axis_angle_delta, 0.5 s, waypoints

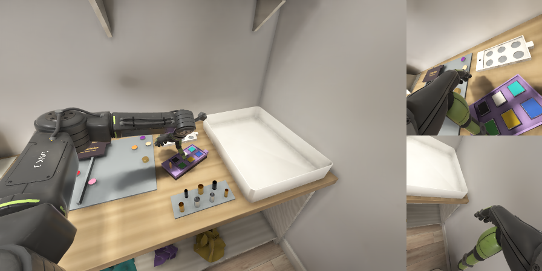R 378 -304 242, 0 0 -100, 100 0 0, 96, tips 15 -12 123, 21 106 124, 4 106 125, -13 107 122, -28 104 102. L 528 347 66, -1 0 -100, -37 -93 0, 96, tips 15 26 115, 21 -117 118, 4 -117 119, -13 -117 116, -28 -110 98. Base. Camera 101 33 543, 73 31 -61, 39 -92 0

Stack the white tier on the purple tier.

right position: 0.1 0.0 0.0; rotation: -0.41 0.90 0.16 0.3
left position: 11.9 5.4 0.1; rotation: 0.01 -0.01 -1.00 22.4; thumb: 0.0 -0.7 0.4; index: 0.0 0.8 0.5; middle: 0.0 0.6 0.4; ring: 0.0 0.5 0.3; little: 0.0 0.1 0.1
base: 0.0 0.0 0.0
